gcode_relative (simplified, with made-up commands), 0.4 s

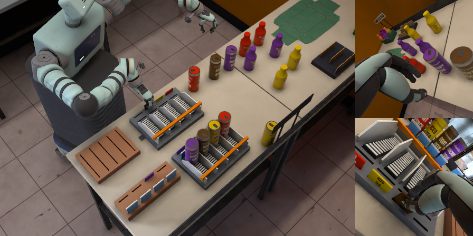R 473 -53 57, 3 1 -100, 96 -28 3, 0, tips 13 34 104, 19 46 105, 3 45 103. L 550 342 213, 0 0 -100, -83 -56 0, 23, tips 13 -22 104, 20 -57 105, 5 -57 105. Base. Camera 1129 -915 1511, -29 49 -82, 86 51 0

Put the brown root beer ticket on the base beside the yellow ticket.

T1 G91 G1 X0.1 Y-0.3 Z-8.0
T1 M100 (middle) 0.1 0.8 1.2
T2 G91 G1 X-0.4 Y-0.1 Z0.2 A0.0 B0.0 C0.0 S22.7
